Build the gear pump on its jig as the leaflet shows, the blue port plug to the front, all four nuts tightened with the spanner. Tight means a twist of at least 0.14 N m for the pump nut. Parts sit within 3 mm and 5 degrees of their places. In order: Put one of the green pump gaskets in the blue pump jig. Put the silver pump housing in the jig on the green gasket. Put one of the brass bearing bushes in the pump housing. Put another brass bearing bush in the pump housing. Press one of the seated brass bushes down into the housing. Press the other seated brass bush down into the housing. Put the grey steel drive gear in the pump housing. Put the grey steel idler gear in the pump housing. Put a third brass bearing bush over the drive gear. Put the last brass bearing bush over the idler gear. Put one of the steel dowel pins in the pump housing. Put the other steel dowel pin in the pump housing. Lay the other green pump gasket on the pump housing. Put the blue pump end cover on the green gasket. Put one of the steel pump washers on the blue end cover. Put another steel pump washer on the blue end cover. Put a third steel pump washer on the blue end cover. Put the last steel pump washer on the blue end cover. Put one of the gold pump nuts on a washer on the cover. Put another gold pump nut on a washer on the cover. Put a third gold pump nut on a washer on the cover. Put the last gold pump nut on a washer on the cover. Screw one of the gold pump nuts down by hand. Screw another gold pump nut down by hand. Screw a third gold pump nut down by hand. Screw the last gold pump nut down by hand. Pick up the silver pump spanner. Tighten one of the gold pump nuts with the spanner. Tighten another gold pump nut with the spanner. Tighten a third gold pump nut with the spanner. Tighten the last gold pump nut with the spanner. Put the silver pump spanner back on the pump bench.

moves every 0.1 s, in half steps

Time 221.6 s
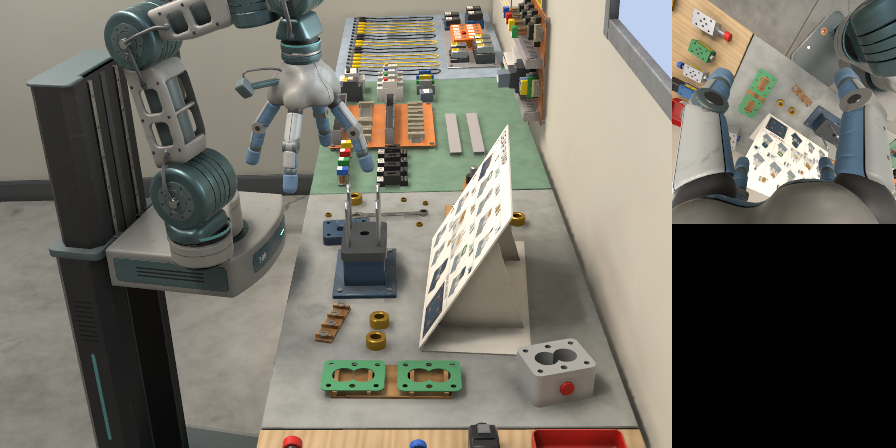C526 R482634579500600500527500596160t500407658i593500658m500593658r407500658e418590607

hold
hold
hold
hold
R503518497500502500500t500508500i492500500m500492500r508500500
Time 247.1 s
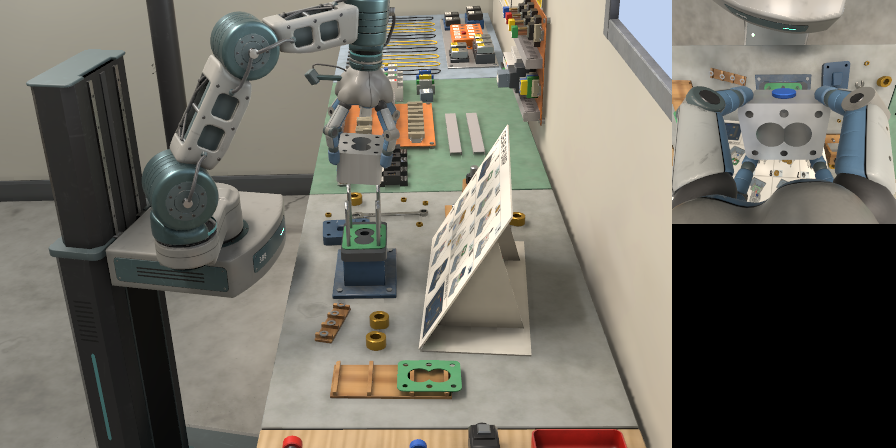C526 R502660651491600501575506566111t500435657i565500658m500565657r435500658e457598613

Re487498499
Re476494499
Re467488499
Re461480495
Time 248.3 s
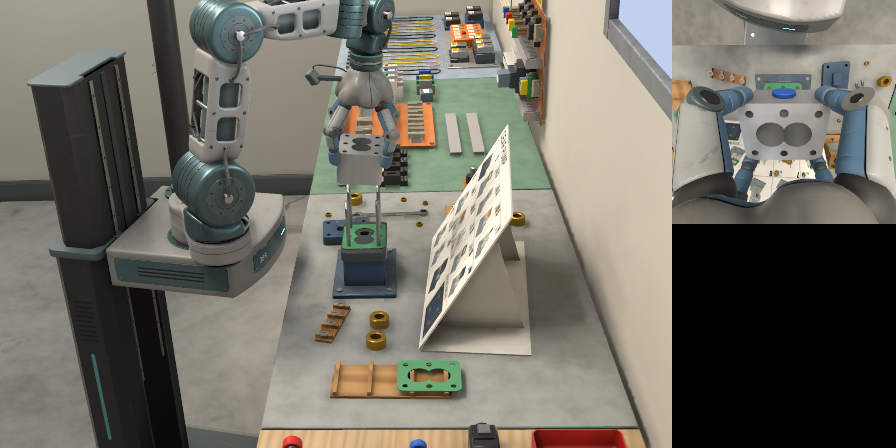C526 R503660651491600501575506566111t500435657i565500658m500565658r435500658e450589609

hold
hold
Ri462501494m501461493r538501494
hold
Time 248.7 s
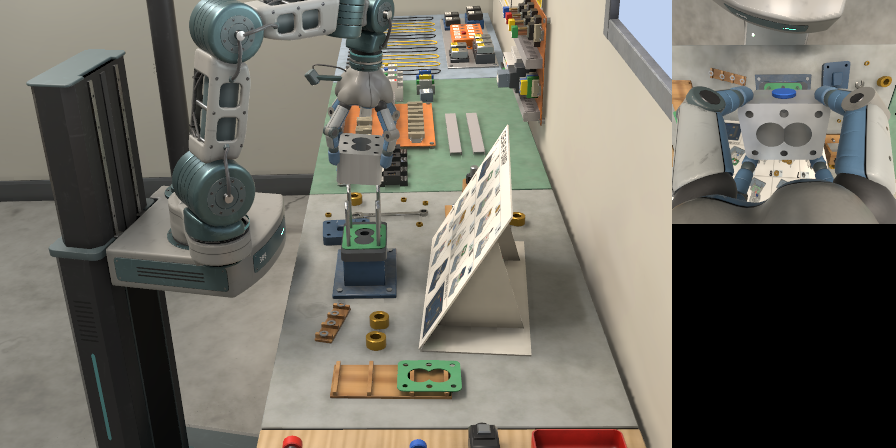C526 R502660651491600501575506566111t500435657i565500658m500565658r435500658e450589609

R497498499
R497508499499498498500e493494494
R497516499499498494500e488494492
R499520498500500489500t500525498i463501494m501461493r537501494
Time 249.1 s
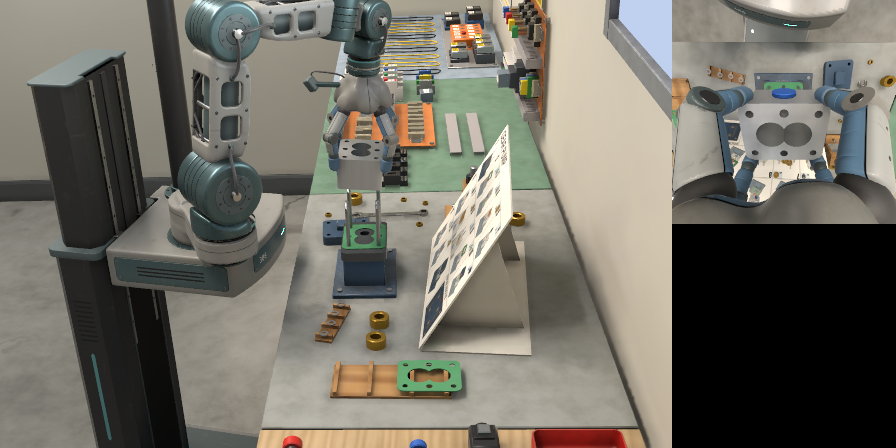C526 R502663651494600501574504567111t500435657i565500658m500565658r435500658e449589608

R497520497500500489500i463501494m501461493r537501494
R497512497499500492500i463501494m501461493r538501494
R498504501i462501494m501461493r538501493
R499498503499500498500
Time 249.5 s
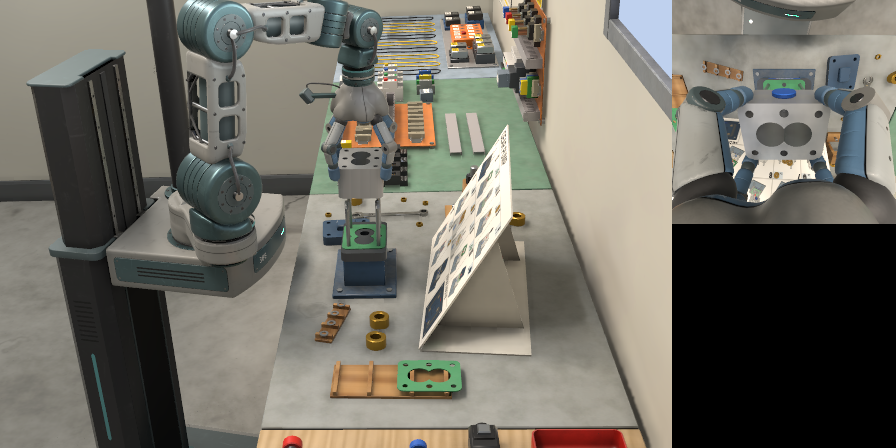C526 R502667651499600500574501567111t500435657i565500658m500565658r435500658e446588607

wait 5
R500492500
hold
hold
hold
R500496500t500526498i462501494m501460493r538501493
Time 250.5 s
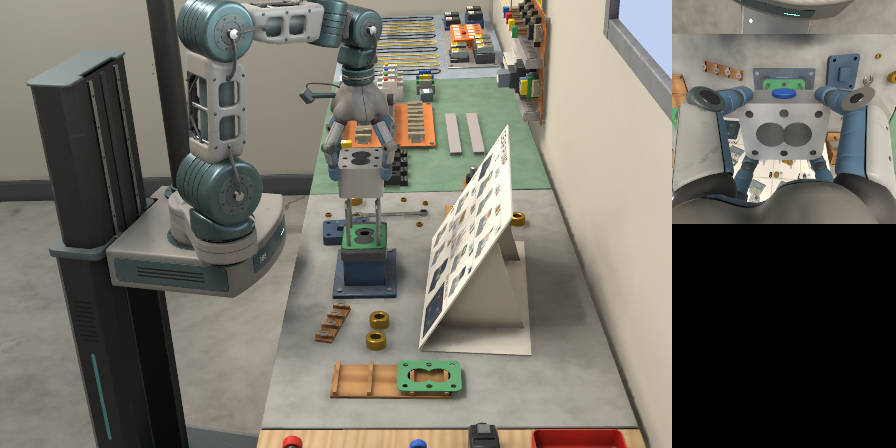C526 R502667651499600500574500567111t500435657i565500658m500565658r435500658e446588607

R500500500i462501494m501460493r538501493
R500504500t500526497i462501493m501460492r538501493
R500506500499500498500t500527497i461501493m501459492r539501493
R500506500i460501493m501459492r540501492
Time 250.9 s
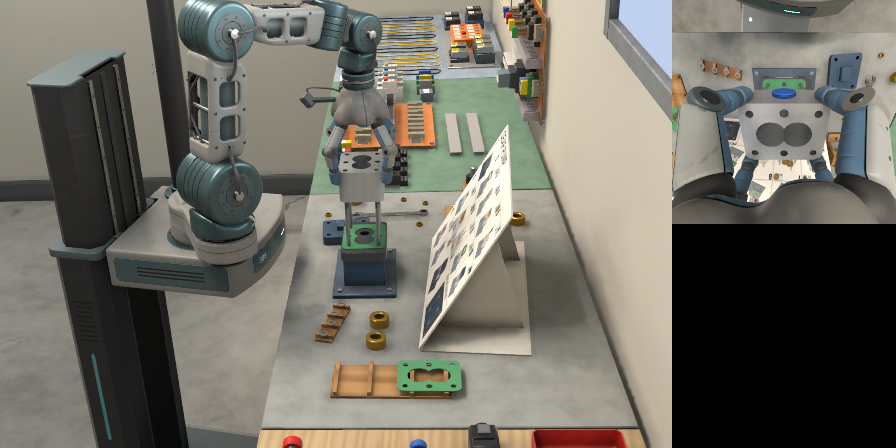C526 R502669651500600500574500567111t500435657i565500658m500565657r435500658e447588608

R500504500i461501493m501459492r539501492
R500504500i461501493m501459492r539501492
R499506498i461501493m501459492r539501493
R498506501i461501493m501459492r539501493
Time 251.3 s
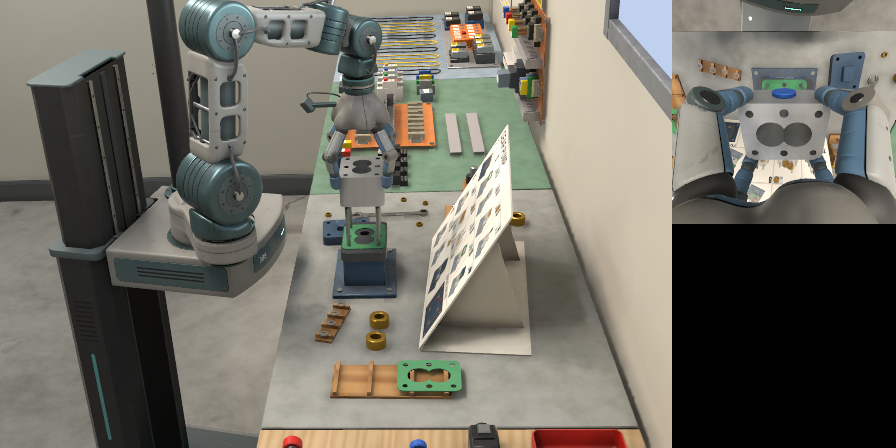C526 R502671651500600500575500567111t500435657i565500658m500565658r435500658e447588608

R498500501i461501493m501459492r539501493
Ri461501493m501460492r539501492
R500494500i461501493m501460492r539501492
Ri461501493m501460492r539501493
Rt500526497i461501493m501460492r539501493
Ri461501493m501460492r539501492
R500500500i461501493m501460492r539501492
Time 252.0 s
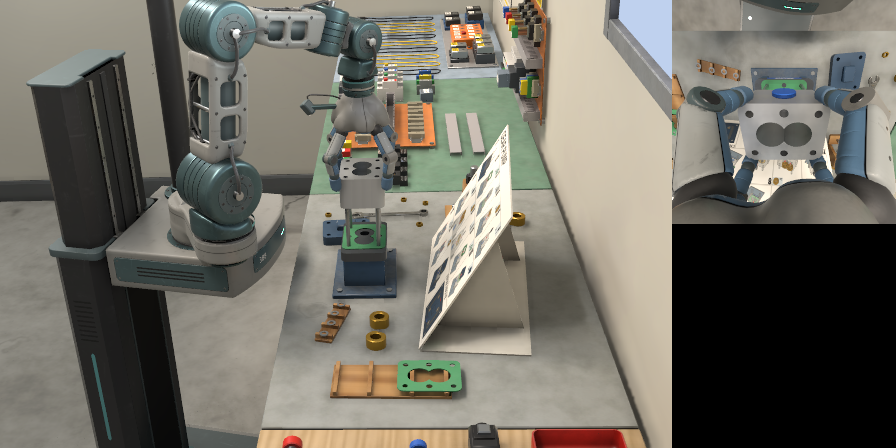C526 R502672651500600500574500567111t500435657i565500658m500565657r435500658e447588608

R500516500i461501493m501460492r539501493
R500534500i461501493m501460492r539501493
R500544500i461501493m501460492r539501492
R500548500i461501493m501460492r539501492
